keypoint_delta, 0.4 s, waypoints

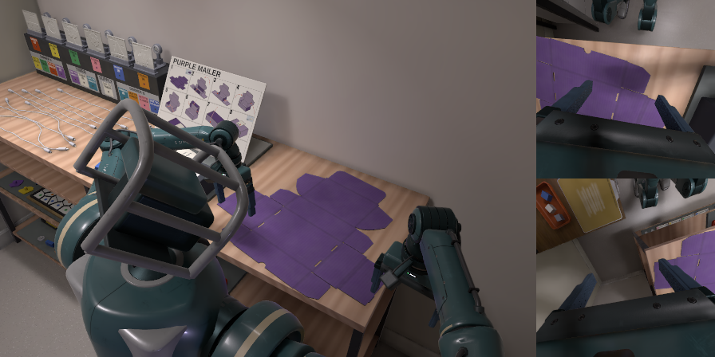R 278 674 480, 0 100 0, -78 0 62, 110. L -72 755 848, 12 98 -16, -74 20 64, 110. Base. Camera 1726, 1 61 79, 100 -2 0

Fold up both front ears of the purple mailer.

R500500500 L493503508492492522489514514 B500500500
